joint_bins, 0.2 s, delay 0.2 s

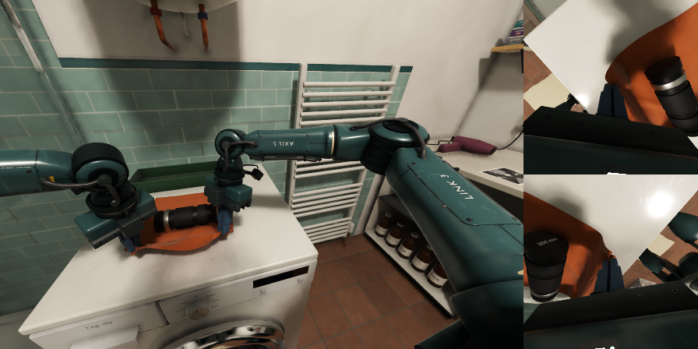R joints 106 25 -100 90 -62 80 -64, 448 -37 65, -16 21 -97, -81 -59 0, 2. L joints 119 35 -115 107 -81 80 -73, 461 162 63, 16 13 -98, 64 -77 0, 2. Torso joints 280. Base. Camera 116 -28 386, 84 -27 -47, -31 -95 0

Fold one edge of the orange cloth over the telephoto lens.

131 127 128 119 129 126 147 7 121 128 135 100 150 132 133 7 128 128 128 128
